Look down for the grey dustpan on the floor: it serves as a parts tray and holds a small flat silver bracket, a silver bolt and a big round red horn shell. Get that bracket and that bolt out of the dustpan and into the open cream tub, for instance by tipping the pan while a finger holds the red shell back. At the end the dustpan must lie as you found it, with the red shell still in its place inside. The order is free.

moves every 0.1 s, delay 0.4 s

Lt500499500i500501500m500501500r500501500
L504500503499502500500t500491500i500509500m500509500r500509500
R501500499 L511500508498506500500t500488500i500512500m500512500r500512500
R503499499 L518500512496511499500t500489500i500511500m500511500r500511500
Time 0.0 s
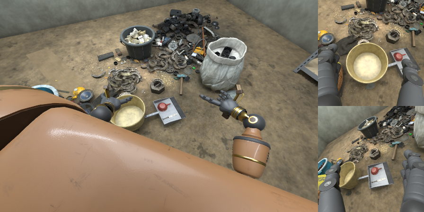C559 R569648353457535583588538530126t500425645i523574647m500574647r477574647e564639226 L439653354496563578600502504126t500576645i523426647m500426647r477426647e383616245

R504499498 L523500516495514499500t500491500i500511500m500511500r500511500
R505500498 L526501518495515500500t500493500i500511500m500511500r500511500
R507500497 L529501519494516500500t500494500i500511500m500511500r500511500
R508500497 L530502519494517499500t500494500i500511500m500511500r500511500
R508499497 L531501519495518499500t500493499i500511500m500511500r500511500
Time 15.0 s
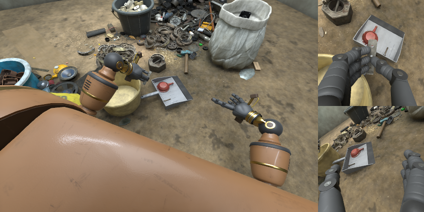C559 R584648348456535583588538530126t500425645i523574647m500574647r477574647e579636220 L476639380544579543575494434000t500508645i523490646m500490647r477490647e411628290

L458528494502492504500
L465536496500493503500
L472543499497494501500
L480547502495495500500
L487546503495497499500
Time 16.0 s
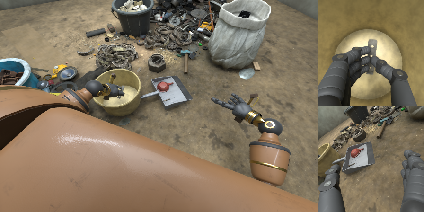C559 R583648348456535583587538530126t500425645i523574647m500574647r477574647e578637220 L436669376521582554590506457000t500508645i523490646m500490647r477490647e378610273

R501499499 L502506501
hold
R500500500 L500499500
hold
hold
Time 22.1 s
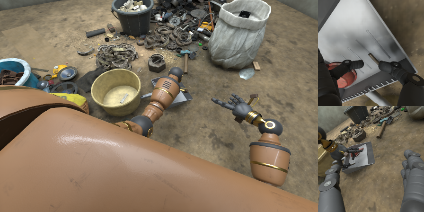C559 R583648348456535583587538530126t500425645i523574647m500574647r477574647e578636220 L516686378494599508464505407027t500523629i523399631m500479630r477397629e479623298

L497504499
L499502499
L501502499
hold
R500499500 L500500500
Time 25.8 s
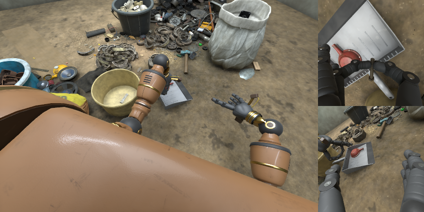C559 R584648348456535583588538530126t500425645i523574647m500574647r477574647e579636220 L509665380521598507466514407002t500513629i523414642m500493630r477422645e466628299

L455478504511498493500
L450482500512497499500i500502501
R500500499 L449487496512496505500
L449491493511495509500
L450495492511495512500
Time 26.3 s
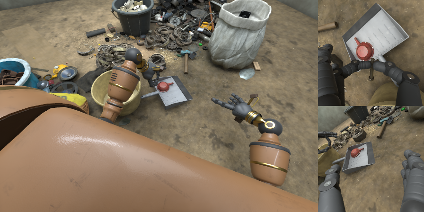C559 R583648348456535583587538530126t500425645i523574647m500574647r477574647e579636220 L494649385548585521474536410002t500513629i523418644m500493630r477422645e436630299

L452498491510495514500
L454502490510495515500
L455506491509494515500
L455514492508494515500
L455522493507495515500
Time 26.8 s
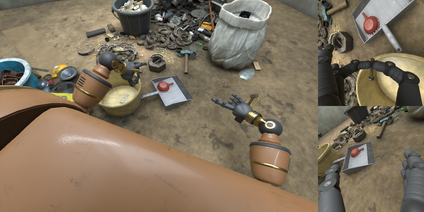C559 R584648348456535583587538530126t500425645i523574647m500574647r477574647e579636220 L466643384537583543476553419002t500513629i523420644m500493630r477422645e401623290

L460532495505496513500
L467539498502496510500
L475545500499497507500
L482548501498498505500
L488546502497499503500
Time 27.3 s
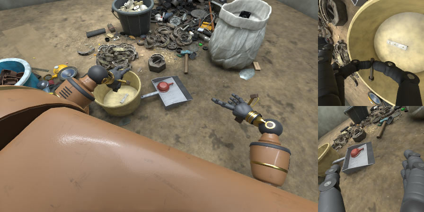C559 R584648348456535583588538530126t500425645i523574647m500574647r477574647e579636220 L440649379509581559468558425002t500513629i523420644m500493630r477422645e381611280

L492541503496500502500
L496534503496500501500
L499528503497499500500
L499520502498499500500
L499513502499500500500
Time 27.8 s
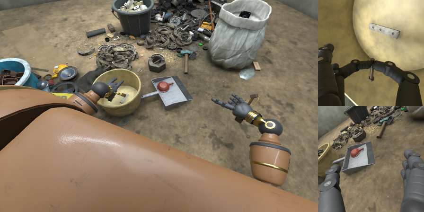C559 R584648348456535583588538530126t500425645i523574647m500574647r477574647e579636220 L427673380496582558464553423002t500513629i523420644m500493630r477422645e387619271

L500506501
L500501500
hold
hold
Lt500497499m500506496
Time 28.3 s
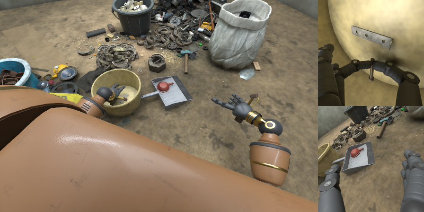C559 R584648348456535583588538530126t500425645i523574647m500574647r477574647e579636220 L426687381495584553464548420002t500513629i523420644m500493630r477422645e396625272

Lt500499500m500502499
Lt500501500m500499500
Lt500502500m500498500
Lt500504500m500496500
Lt500505500m500495500
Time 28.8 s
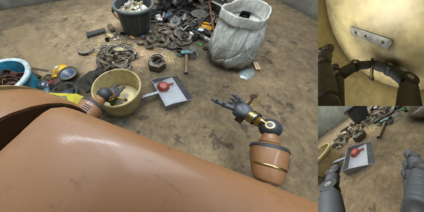C559 R584648348456535583588538530126t500425645i523574647m500574647r477574647e579636220 L426688381495584553464548420002t500513629i523420644m500493630r477422645e396625272

Li500489494m500492500r500488494
Li500486492r500484491
Li500487492r500485491
Li500492494r500489492
L500498500t500503500i500495496m500496500r500490492
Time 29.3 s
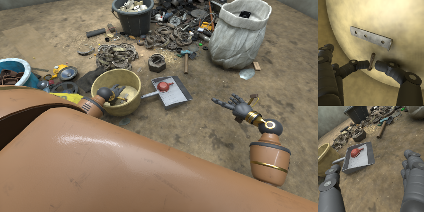C559 R584648348456535583588538530126t500425645i523574647m500574647r477574647e579636220 L426688381495584553464548420010t500517629i523420644m500489630r477422645e396625272

L501489498t500511501i500496497m500488500
L502477497501500500500t500516503i500495496m500481506r500495495
L504466496502500500500t500519508m500482508
L505460494503500500500i500496496
L507456492504500501500t500508505i500496496
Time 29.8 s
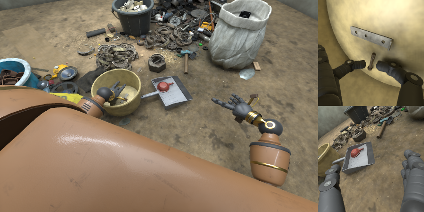C559 R584648348456535583588538530126t500425645i523574647m500574647r477574647e579636220 L426687381495584553464548420020t500520629i523406636m500482630r477401633e396625272

L508454491504500501500m500498501r500499500
R500499500 L510453491504500501500r500500501
L511454490504500501500r500500501
L513457489505500501500
L514460489505500501500
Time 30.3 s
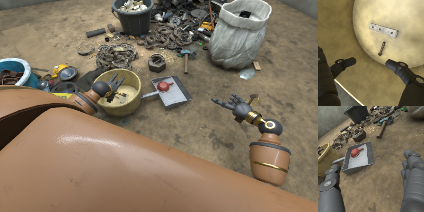C559 R584648348456535583587538530126t500425645i523574647m500574647r477574647e579636220 L429666378495581558464552423059t500539636i523402633m500463638r477398629e386618272

L513465490504499502500r500499499
L511469491504499502500
L509476492504500501500
L507482493503500501500
L503490496
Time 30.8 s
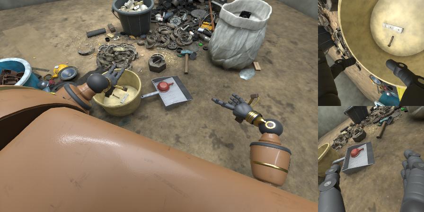C559 R584648348457535583588538530126t500425645i523574647m500574647r477574647e579636220 L435642372493576565463558428059t500539637i523402633m500462638r477399631e377609275

hold
hold
hold
hold
hold
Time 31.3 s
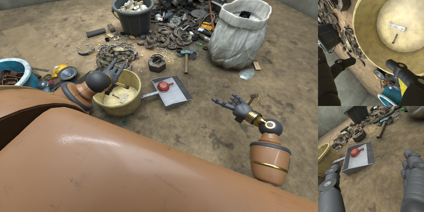C559 R584648348456535583588538530126t500425645i523574647m500574647r477574647e579636220 L439632368491572568462561430059t500539637i523402633m500462638r477399631e379610276

hold
hold
hold
hold
hold
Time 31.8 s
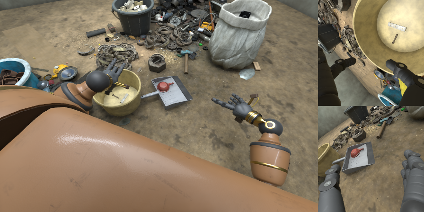C559 R584648348456535583588538530126t500425645i523574647m500574647r477574647e579636220 L439633369491572568462561430059t500539637i523402633m500462638r477399631e379610276

hold
hold
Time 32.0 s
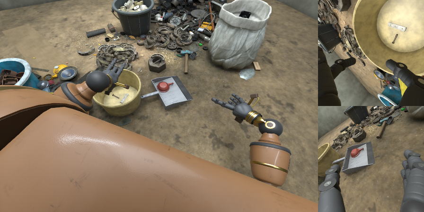C559 R584648348456535583588538530126t500425645i523574647m500574647r477574647e579636220 L439633369491572568462561430059t500539637i523402633m500462638r477399631e379610276

hold
hold
hold
hold
hold
hold
hold
hold
hold
hold
hold
hold
hold
hold
hold
hold
hold
hold
hold
hold
hold
L500500500
hold
hold
hold
hold
hold
hold
hold
hold
hold
hold
hold
hold
hold
hold
hold
hold
R500499499 L500499499
hold
hold
hold
hold
hold
hold
hold
hold
hold
hold
hold
hold
hold
hold
hold
hold
hold
hold
hold
hold
hold
hold
hold
hold
hold
R500499500
hold
hold
hold
hold
hold
hold
hold
R500500500
hold
hold
hold
hold
hold
hold
hold
hold
hold
hold
hold
hold
hold
hold
hold
hold
hold
L501499500
hold
R500499500 L500500500
hold
hold
L501499501
hold
hold
hold
L499500499
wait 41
done
